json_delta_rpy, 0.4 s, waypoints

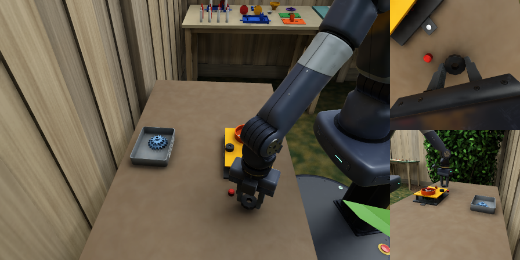R 481 178 39, 0 0 -100, -81 59 0, 41. Base. Camera 671 557 617, -10 -76 -64, -99 14 -2

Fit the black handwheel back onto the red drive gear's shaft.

{"arm": {"position": {"x": -25.7, "y": -93.5, "z": 58.0}, "rotation": {"roll": 0.0, "pitch": 0.1, "yaw": -5.4}, "grip": 0.29}, "base": {"forward": -0.1, "left": -0.1, "turn_left": 0.0}}
